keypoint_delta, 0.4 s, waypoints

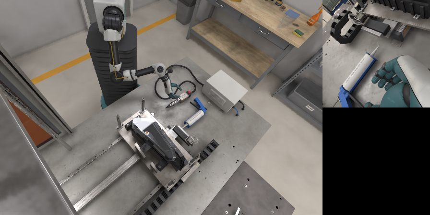R 246 1006 720, 88 48 0, -22 42 -88, 36, tips 15 21 125, 21 73 125, 4 72 125, -13 73 122, -28 75 109. Base. Camera 1182, 10 86 50, 99 -11 0

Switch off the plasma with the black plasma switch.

R501500500500498505498502497t500500500i500500500m500500500r500501500l500500500 B537553474
